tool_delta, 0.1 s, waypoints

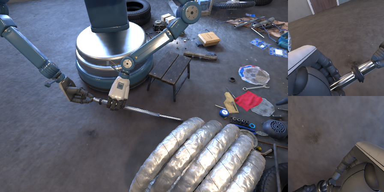R -361 842 695, 95 29 -12, -31 95 -9, 5, tips 22 48 176, 22 86 177, 10 63 91, -14 60 81, -31 58 74. L -231 878 677, -36 93 -2, 11 7 99, 21, tips 21 -45 176, 29 -87 177, 6 -87 178, -18 -87 172, -40 -85 155. Camera 1002, -2 77 64, 100 3 0

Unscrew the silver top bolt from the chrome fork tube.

R500499502500504453497t500501500i500498500m500500502r500500501l501500500 L504500498500500499485t504475492i500513495m500507497r501504499l501501499
